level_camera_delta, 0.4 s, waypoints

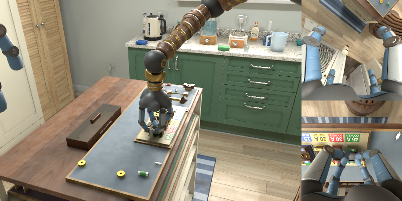R 11 600 904, 0 100 0, -90 1 -44, 23, tips 0 -21 174, 18 11 173, 6 22 175, -17 -9 172. L -296 154 353, 0 100 0, 49 0 87, 195, tips 0 110 179, 110 0 179, 0 -110 179, -110 0 179. Base. Camera 664, -1 46 89, 100 2 0

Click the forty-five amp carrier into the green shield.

R501501499500501500485t500517490i476489484m494470480r522509485 L499500501500500500500 B500500500
